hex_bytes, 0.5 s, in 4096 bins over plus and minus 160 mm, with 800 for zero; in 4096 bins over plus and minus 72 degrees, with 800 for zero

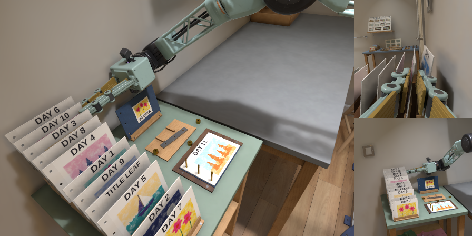R -287 377 485, -56 9 -82, -80 21 57, 13. Base. Camera 574, -5 66 75, 100 7 0

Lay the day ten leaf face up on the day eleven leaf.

8017F7807800800800FFE800800800
